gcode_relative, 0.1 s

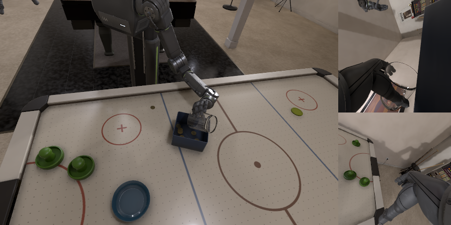R 516 35 475, 0 0 -100, 100 0 0, 81, tips 13 -10 103, 18 89 104, 3 90 105, -11 90 102, -24 88 86. L 331 604 156, 88 47 -12, -39 54 -75, 70, tips 13 4 105, 17 -79 105, 4 -78 105, -10 -76 102, -23 -73 92. Camera 776 662 666, -60 -27 -75, -50 86 9

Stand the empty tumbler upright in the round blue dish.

T2 G91 G1 X4.3 Y-0.8 Z4.1 A-3.7 B0.7 C1.0 S54.8
